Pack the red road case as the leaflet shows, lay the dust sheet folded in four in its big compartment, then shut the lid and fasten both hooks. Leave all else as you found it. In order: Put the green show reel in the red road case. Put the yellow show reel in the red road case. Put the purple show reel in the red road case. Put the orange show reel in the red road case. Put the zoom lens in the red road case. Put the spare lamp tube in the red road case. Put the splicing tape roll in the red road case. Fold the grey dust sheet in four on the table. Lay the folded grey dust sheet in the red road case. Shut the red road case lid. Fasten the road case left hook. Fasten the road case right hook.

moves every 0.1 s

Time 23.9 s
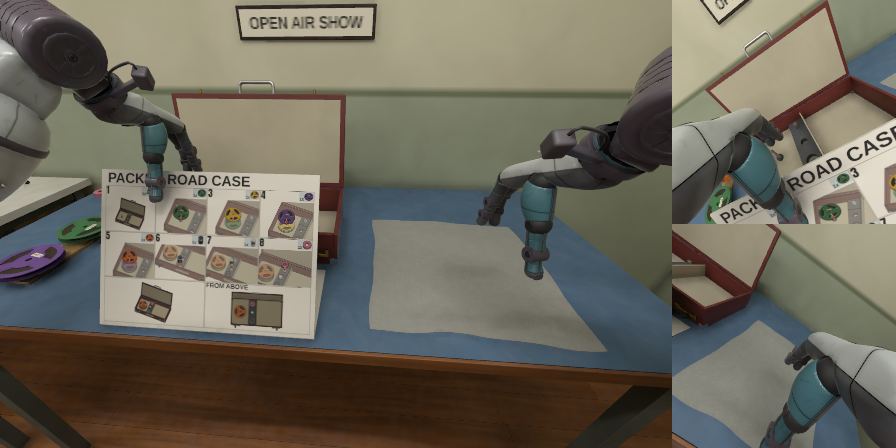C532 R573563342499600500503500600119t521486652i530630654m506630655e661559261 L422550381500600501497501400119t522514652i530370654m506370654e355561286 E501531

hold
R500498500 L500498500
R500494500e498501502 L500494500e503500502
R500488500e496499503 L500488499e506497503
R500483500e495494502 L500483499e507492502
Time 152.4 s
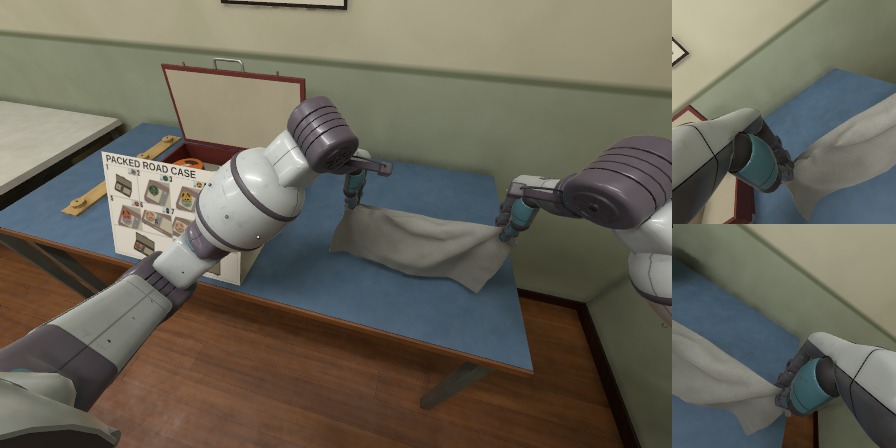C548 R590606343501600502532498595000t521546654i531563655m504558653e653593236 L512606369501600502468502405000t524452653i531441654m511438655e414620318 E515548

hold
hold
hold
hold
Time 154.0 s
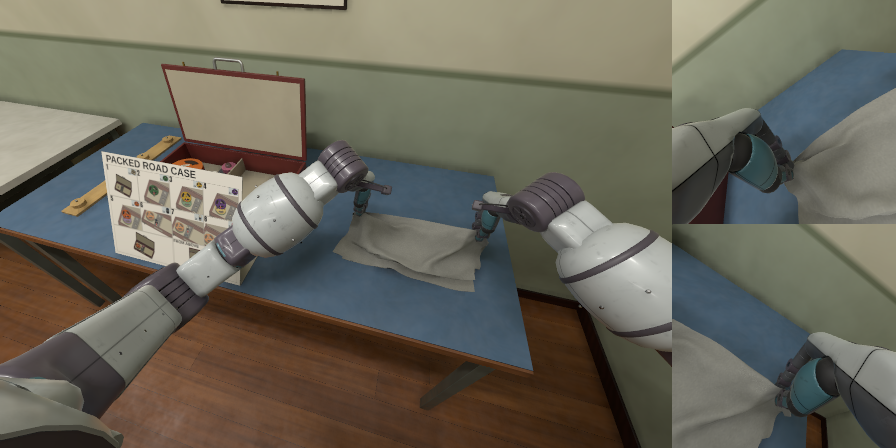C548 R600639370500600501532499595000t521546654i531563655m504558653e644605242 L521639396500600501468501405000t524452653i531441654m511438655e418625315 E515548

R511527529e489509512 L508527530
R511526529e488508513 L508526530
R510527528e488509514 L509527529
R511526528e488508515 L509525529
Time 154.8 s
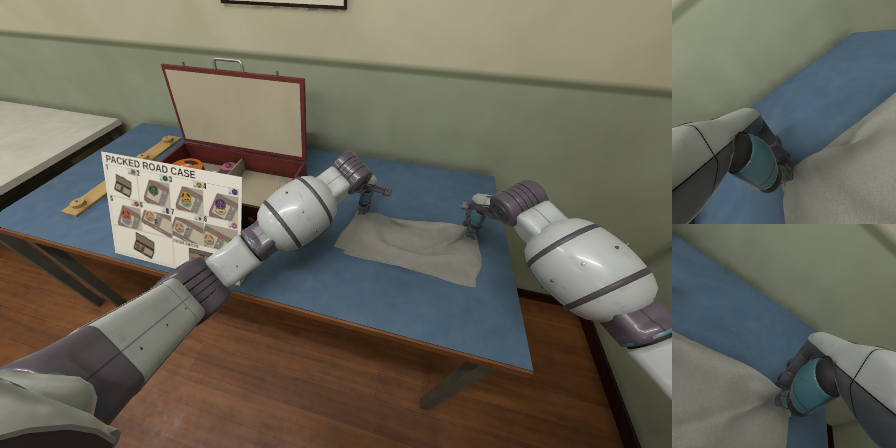C548 R607658389500600501532499595000t521546654i531563655m504558653e635610253 L527658416501600501468501405000t524452653i531441654m511439655e429624318 E515548

R500499500
hold
hold
hold
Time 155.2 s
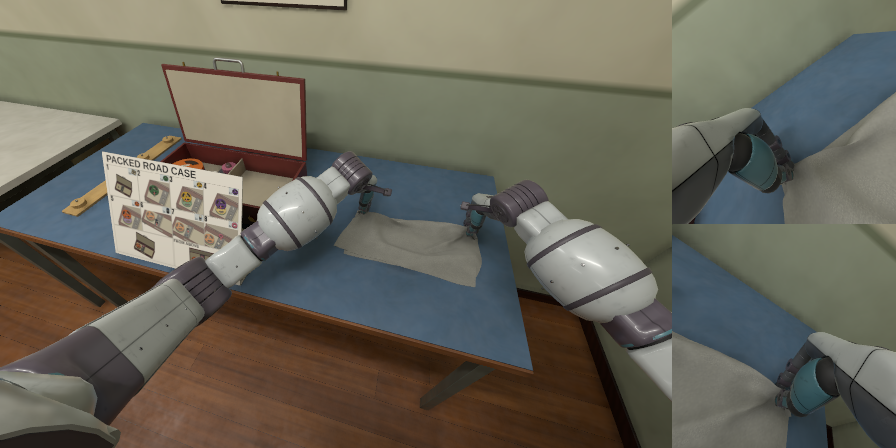C548 R607657389500600502532498595000t521546654i531563655m504558653e635610254 L527657416501600502468502405000t524452653i531441654m511438655e430625319 E515548

L499501501
L499501501
hold
hold
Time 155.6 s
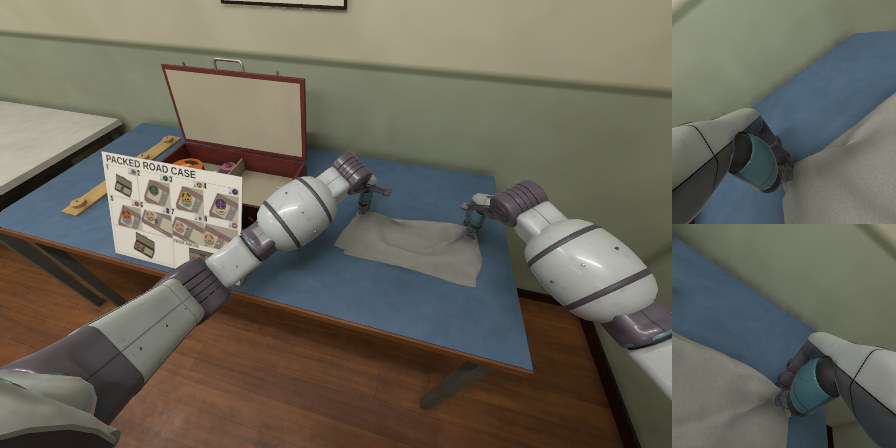C548 R607657389500600502532498595000t521546654i531563655m504558653e635610253 L527657416501600502468502405000t523452653i531441654m511438655e429625319 E515548

hold
Rt504531486i497480491m502496497 Lt502472487i498516492m496509494
Rt501506496i498504499m500514501 Lt499496497i500493501m495490499
Rt500480500i499528501m500533503 L500500500500499500500t498522500i501470502m498473500
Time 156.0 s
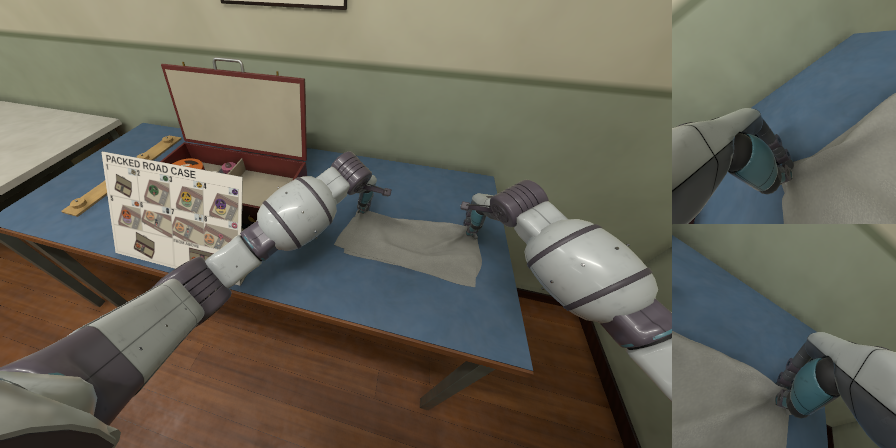C548 R607657389500600502532498595000t521548652i531565655m505564653e635610253 L527657416501600502468502405000t521451652i531437654m506434654e429625319 E515548

R500499500t500471501i499531501m500537503 L500499500t500527502i501467502m499470501
R500495500t500468501i499526499m501526500 L500495500t500531502i499474500m500478500
R500490500t500484500i500515499m501513499 L500490500t500516500i499484498m499485499
R500484500i500507499 L500484501
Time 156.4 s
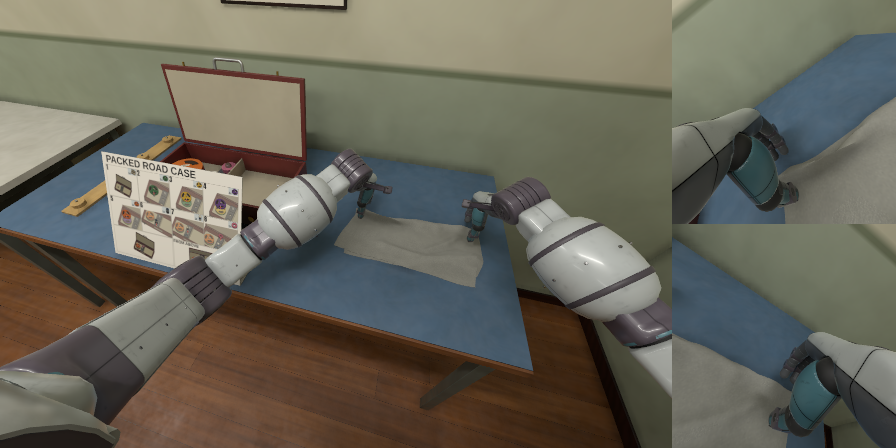C548 R607654389500600502532498595059t521517653i530596655m505597655e636610253 L527655416501600502469502405056t521481653i530405655m506405654e430624319 E515548

R500479500500499500500 L501479500500501500500i500495500m500495500
R498473499500495500500t500501500i500501500 L503473499500504500500
R495470496500491500500 L508473495500509500500
R490477490500487500500 L518485489500514500500
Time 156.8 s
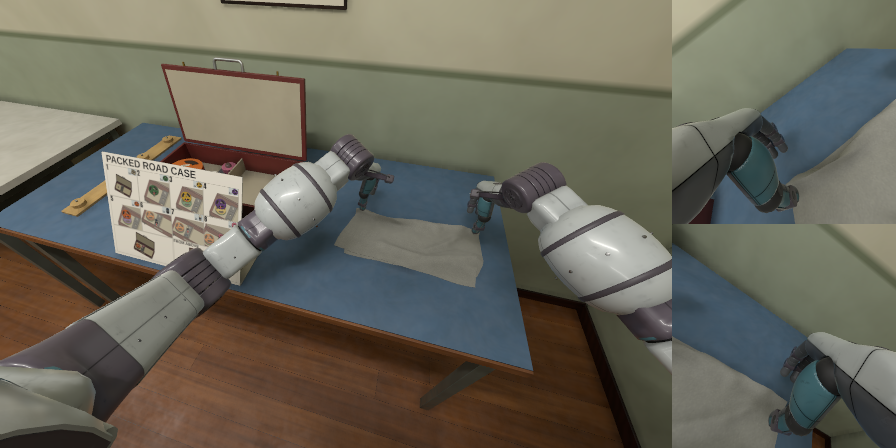C548 R606644388501600503524497597060t521518653i530599655m505598655e638606254 L529645415501600502461503408060t521482653i530402655m506402655e429621322 E515548

R485487485499483500500 L529499483500518500500
R481496482499480501500e513491488 L535508480499519500500e508498504
R481499482500480501500e513491487 L534507482499520500500
R480502482500480501500 L530506485500520500500
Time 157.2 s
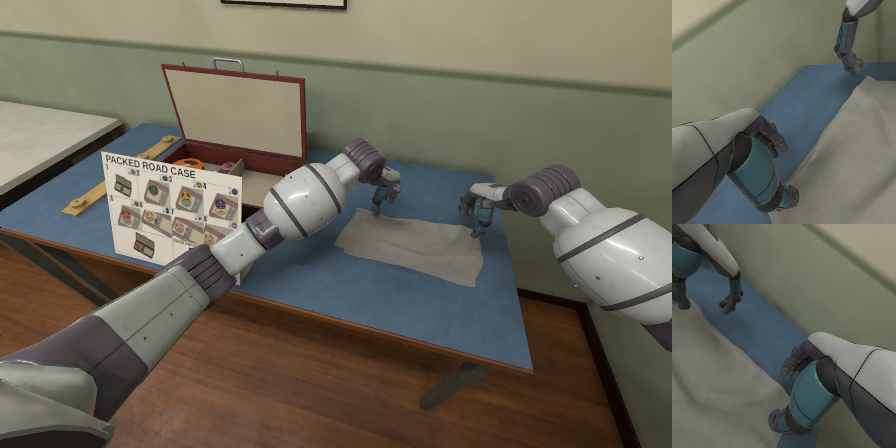C548 R598642381500600503497497600060t521518653i530599655m505599655e643602249 L542647407501600502437502422060t521482653i530402655m506402655e432620324 E515548

R479503482499480501500 L526503488500520499500
R479503483499480501500 L521501491500520499500
R479503483499480501500 L518500493499520499500
R478504484500480501500 L516501493499520499500
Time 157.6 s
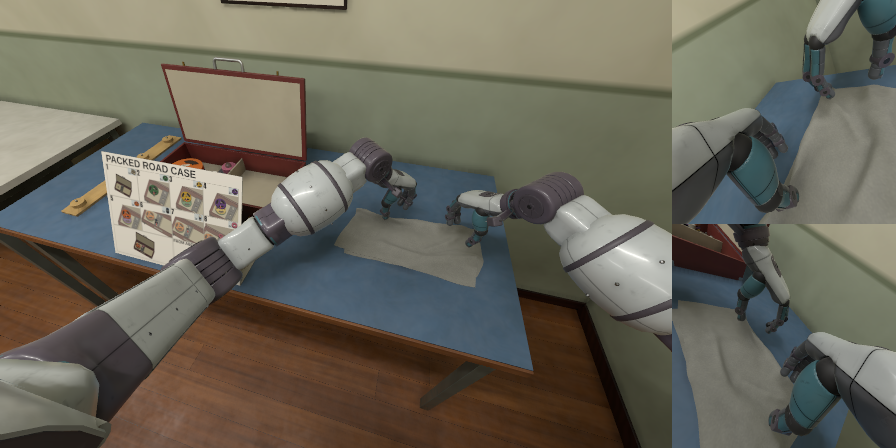C548 R589643374500600502469498595060t521518653i530599655m505599655e646601246 L551647403501600501418502443060t521482653i530402655m506402655e436617326 E515548

R477503485500480501500 L515498495499520499500
R476502486499480501500 L513499495499520500500
R475502488499480501500 L512498497500520500500
R474502490499480501500 L511499497500520499500
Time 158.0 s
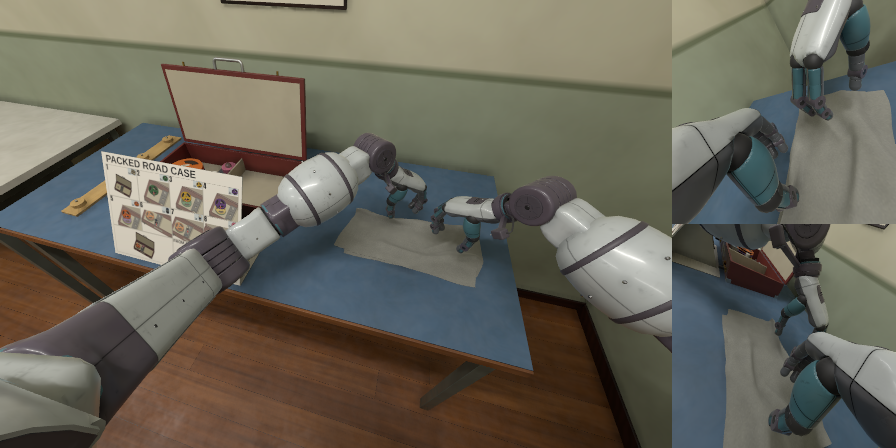C548 R579643368499600502444497583060t521518653i530599655m505599655e646600246 L556647401501600501405502468060t521482653i530402655m506402655e440613330 E515548

R474502491499480500500 L510499497499520499500
R474501491499480500500 L510499497499519500500
R473502491499480501500 L510499497499519500500
R473502492499480501500 L509500498500520500500
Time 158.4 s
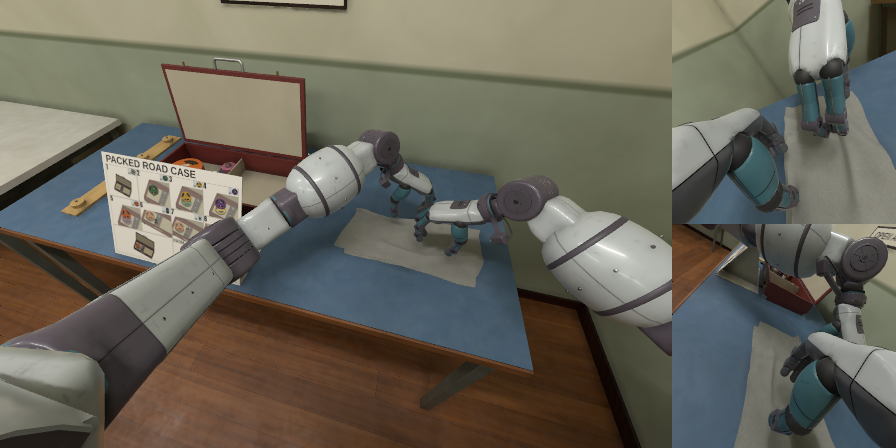C548 R568644365498600501423498564060t521518653i530599655m505599655e644601250 L560647400502600500400502496060t521482653i530402655m506402655e446610333 E515548

R473502493500480500500 L509499498500520500500
R473503494500481500500 L507501498500520500500
R476505494499481500500 L506502498499519500500
R481507495499484501500 L505504498499516500500
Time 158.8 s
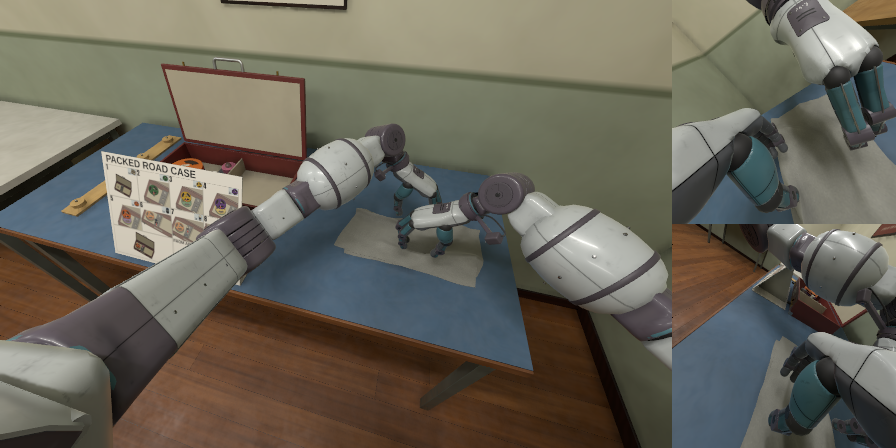C548 R558645362498600501408498540060t521518653i530599655m505599655e639602257 L563647399502600500403502524060t521482653i530402655m506402655e454605335 E515548

R487509497499487501500e492501511 L504502499500512500500
R493507498499493500500 L502502499500507500500
hold
R499500500500500500500
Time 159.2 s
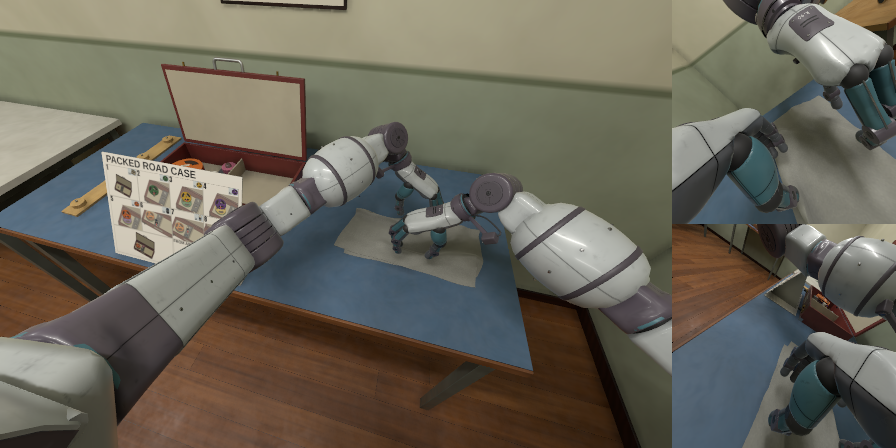C548 R555648362498600500405498532060t521518653i530599655m505599655e637603260 L564648399503600499405503532060t521482653i530402655m506402655e458603336 E515548

hold
hold
hold
R502512507 L499512501500500501500
R504523513 L498523501
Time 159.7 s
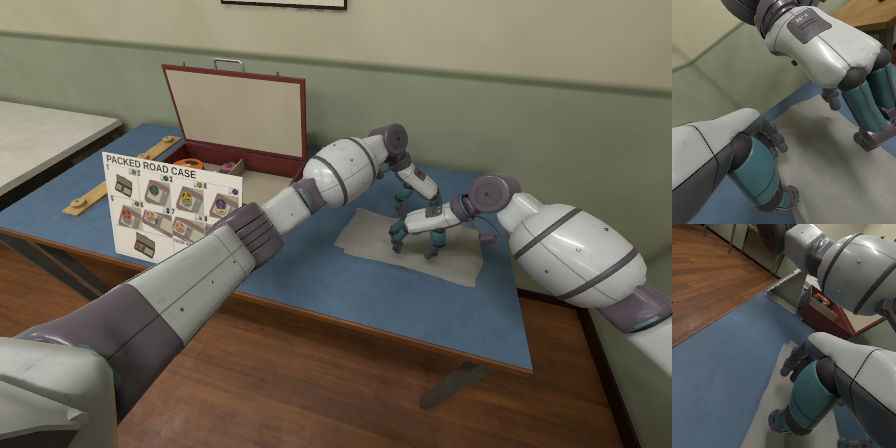C548 R556651364498600500405498532060t521518653i530599655m505599655e637603260 L564651399502600499405502532060t521482653i530402655m506402655e458603337 E515548

R503529514500501500500 L498528501
R503524511 L499523502500501500500
R501520506 L499519501
R500517501 L500516499
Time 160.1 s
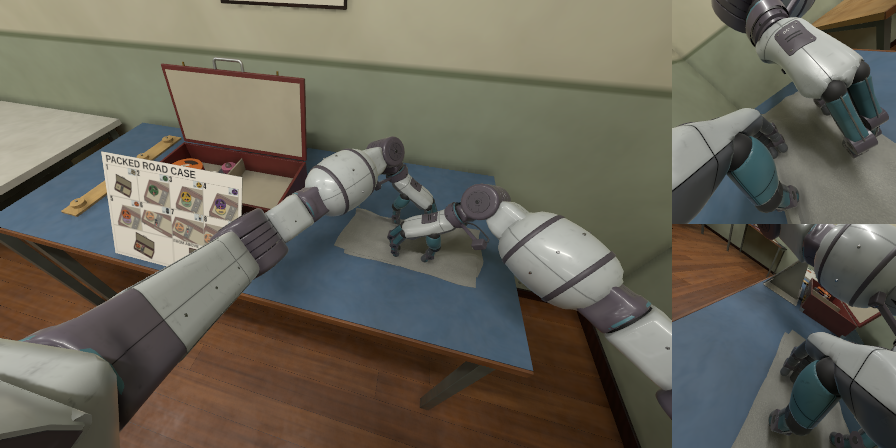C548 R556660367497600500406498533060t521518653i530599655m505599655e633607262 L563660399502600499406502533060t521482653i530402655m506402655e460606334 E515548

R500511499 L500510499
hold
hold
hold
R501504501t501501500i500499500m500499500 Lt501497500i500502499m500501500
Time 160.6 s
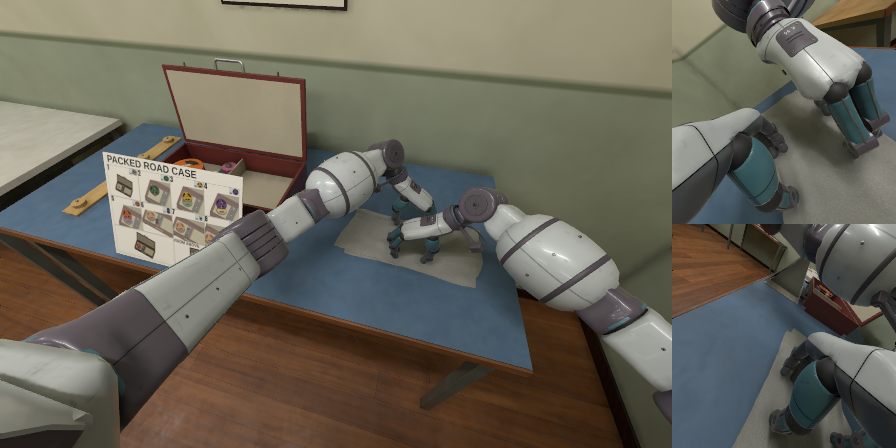C548 R557661367498600501406498533060t521518653i530599655m505599655e633608262 L564661399501600500406501533060t521483653i530402655m506402654e461606335 E515548

Rt501504500i500495500m500495500 Lt501494500i500505499m500504500
Rt500505500 Li500505500m500505500
R500504500i500495500m500495500 L500504501i500504500m500505500
Ri500494500m500495500 Lt500495500i500504500m500505500
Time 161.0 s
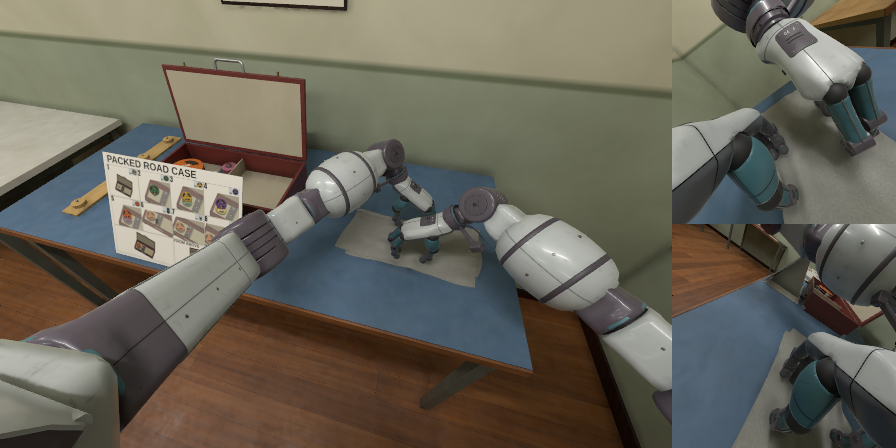C548 R557661367498600501406498533053t521520653i530594655m506593655e633608262 L564661400501600500406501533052t521479653i530407654m506407654e461606335 E515548

Rt500504500i500494500m500495500 Li500505500m500505500
Rt501505500i500494500m500495500
Ri500494500m500495500 Lt500496500i500504500m500504500
Rt501505500i500494500m500495500 Lt500495500i500504500m500504500
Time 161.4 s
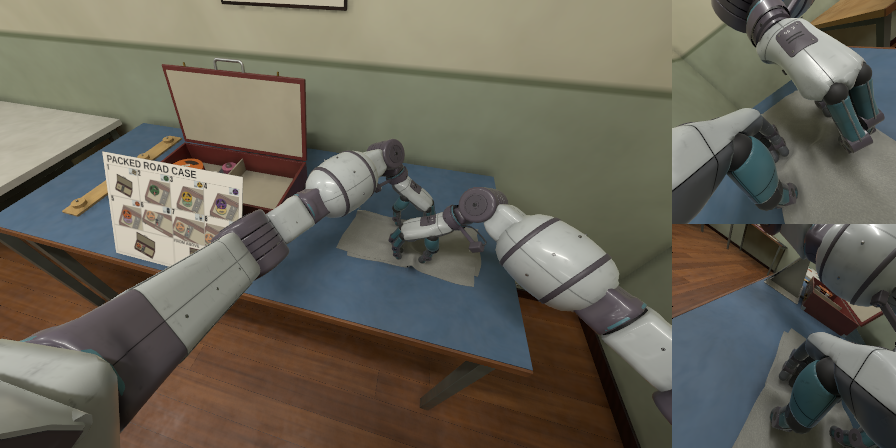C548 R557661367498600501406498533044t521523653i530588655m506587655e633608262 L564661400501600500406501533045t521477653i530412654m506412654e461606335 E515548

Rt501505500i500493500m500495500 Li500504500m500504500
Rt500505500i500493500m500495500 Lt500495500i500504500m500504500
Rt500506500i500493500m500495500 Lt500495500i500504500m500504500
Rt500506500i500493500m500495500 Lt501495500i500504500m500504500
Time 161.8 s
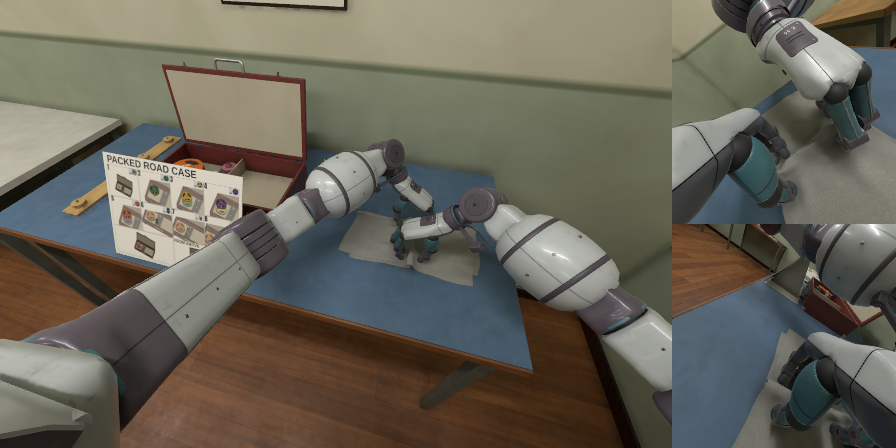C548 R557661368498600501406498533033t521527653i530580655m506581655e633608262 L564661400501600500406501533037t521474653i530416654m506417654e461606335 E515548

Rt500506500i500493500m500494500 Lt501495500i500504500m500504500
Rt500506500i500493500m500494500 Lt501495500i500504500m500504500
Rt500506500i500492500m500494500 Lt500495500i500505500m500504500
Rt500507500i500492500m500494500 Lt500494500i500505500m500504500
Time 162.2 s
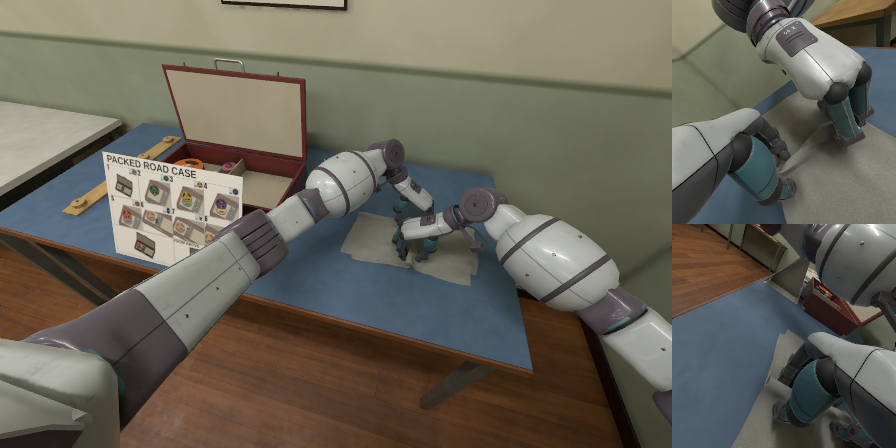C548 R557661368498600501406498533020t521532654i530572656m506573655e633608262 L564661400501600500406501533029t521470653i530421655m506421654e461606335 E515548

R501505500t501507500i500492499m500494500 Lt500494500i500505500m500504500
Rt501507500i500491499m500494500 Lt500494500i500505500m500505500
Rt501507500i500492499m500494500 Lt500494500i500505500m500505500
Rt500507500m500494500 Lt500494500i500505500m500505500
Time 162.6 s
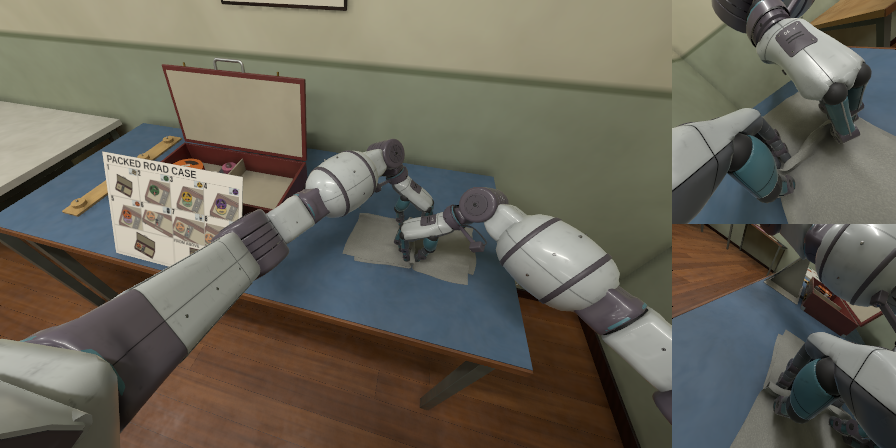C548 R557661368498600501406498533007t521538654i530564655m506567655e633608262 L564661400501600500406501533018t521465654i530427655m506427654e461606335 E515548

Rt500503499m500494499 Lt500494500i500506500m500505500
Rt501511497i500493497m500496498 Lt500493500i500506500m500505500
Rt502525492i499485494m501493496 Lt500493500i500506500m500505500
Rt504538486i498478490m501489494 Lt500492499i500507499m500505500
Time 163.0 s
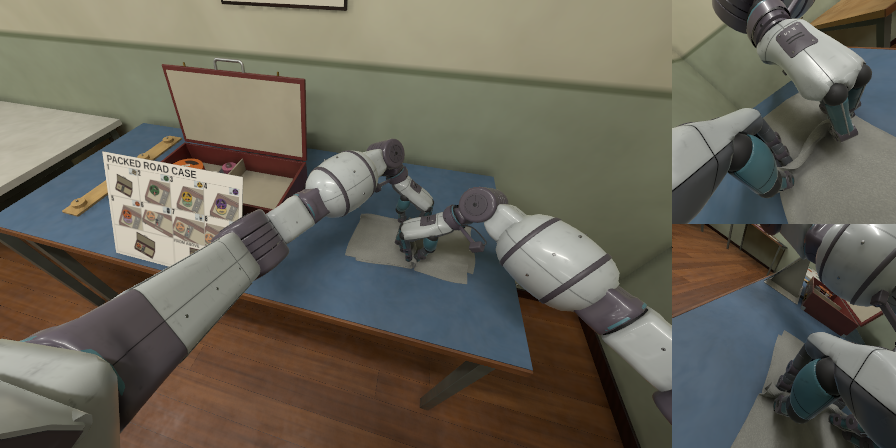C548 R557661368498600501406498533002t521539654i530559654m506563654e633608262 L564660400501600500406501533007t521460654i530432655m506432655e461606335 E515548

Rt505541484i498478489m501489494 Lt500492499i500507499m500505500
Lt500497499i500507499m500506500
R500503500 L500503501t500497499i500504499m500503499
R500495501m502489494 L500496500t501484495i499511496m500505497
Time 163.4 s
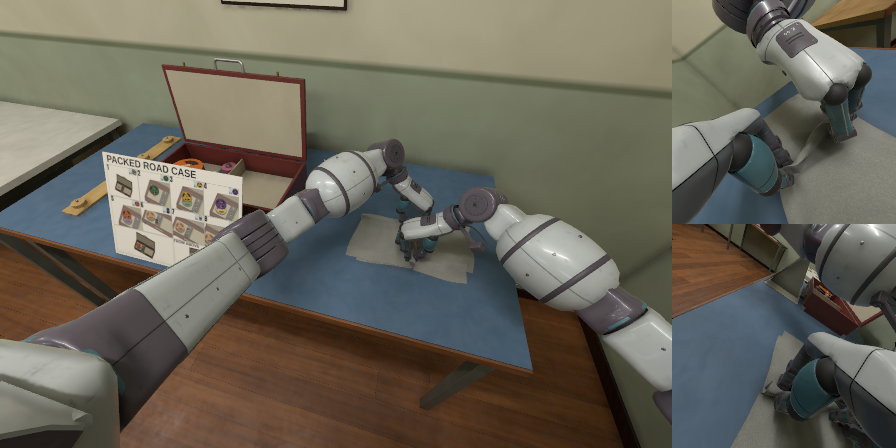C548 R557661367498600501406498533000t521541654i530561654m505562654e632608262 L564660399501600499406502533001t522459654i530438655m506437655e461606335 E515548

R500485502t505539483i498476488 L500486499t503469489i498518492m501509495
R499477503 L500478498t504460483i498523489m501512494e493493505
R499475502 L500475497m501511494e493491506
R499476501m500488494 L501478497t504461483
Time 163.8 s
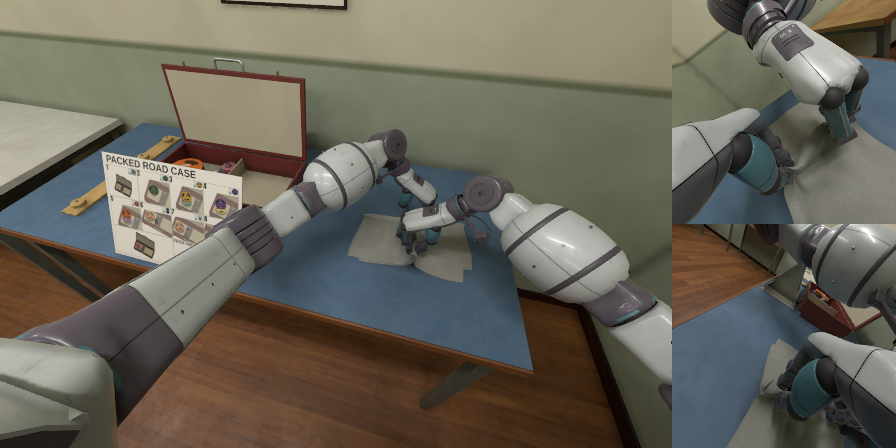C548 R556652368498600501406498533000t522541654i530561654m507563654e634605263 L564652398501600500406501533000t521456653i530439655m507440653e458604336 E515548

R499479502 L502480498i497523488
R499487502 L501488499t505462483i498524488
hold
hold
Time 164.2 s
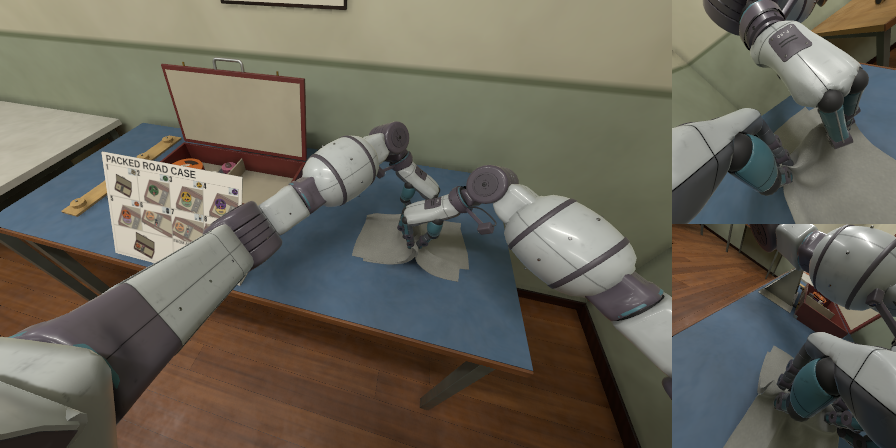C548 R556648368498600501406498533000t522541654i530561654m505562654e634603264 L564648398501600499406502533000t521455653i530437655m507440653e457603337 E515548

hold
hold
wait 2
L500501499
hold
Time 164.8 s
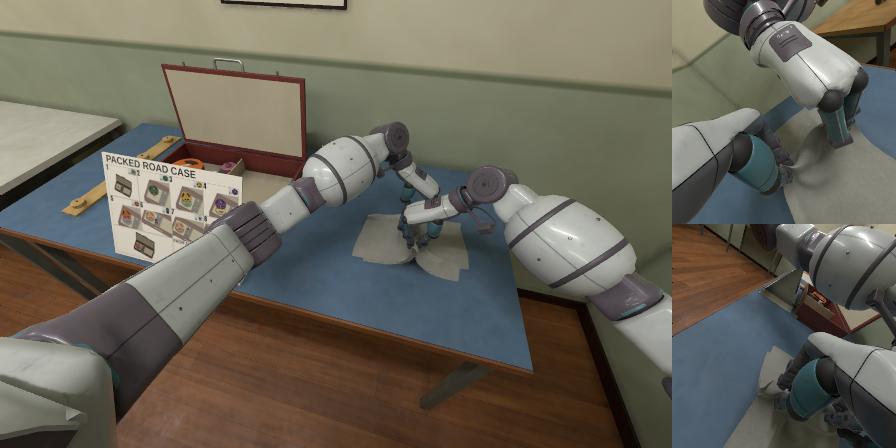C548 R556648369498600501406498533000t522541654i530561654m505562654e634603264 L564647398502600499406502533000t521455653i530437655m507440653e457603337 E515548

hold
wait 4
Le497496503
Le491487509
L500500500e486479513
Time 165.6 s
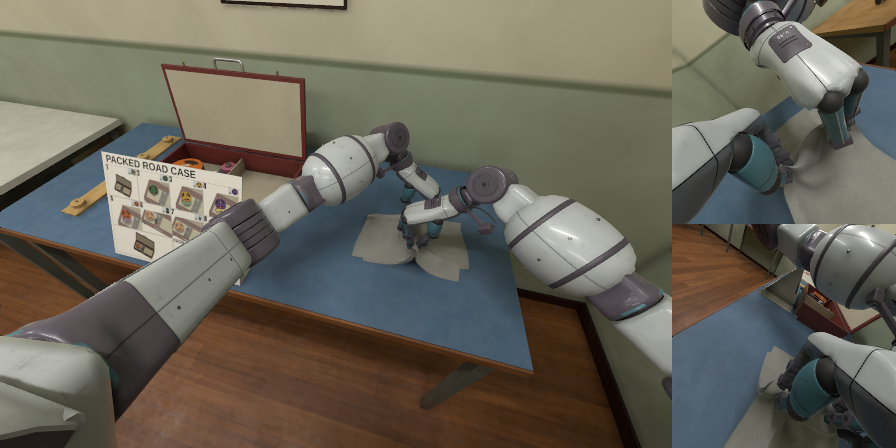C548 R556648368498600501406498533000t522541654i530561654m505562654e634603264 L564647397501600499406502533000t521455653i530437655m507440653e456601338 E515548

Le486475514
Le487473513
Le489472513
Le491473512
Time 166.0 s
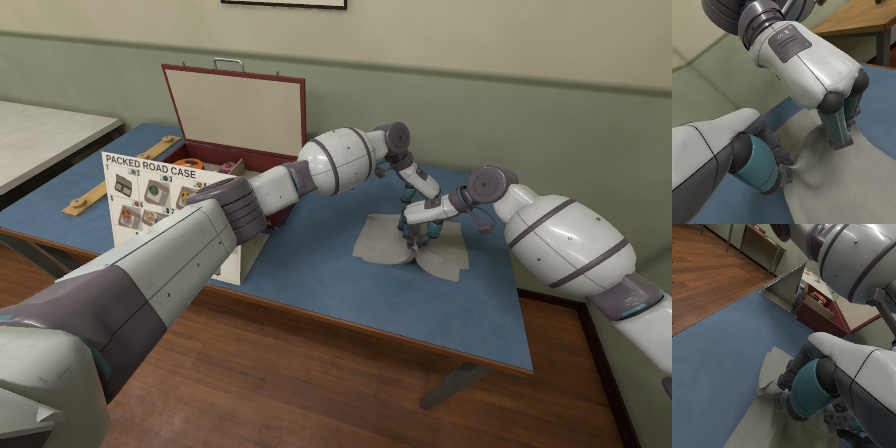C548 R556648369498600501406498533000t522541654i530561654m505562654e634603264 L564647397501600500406501533000t521455653i530437655m507440653e451590344 E515548

Le492473512
Re502497501 Le494472511
L499500501e496471510
Le498471509
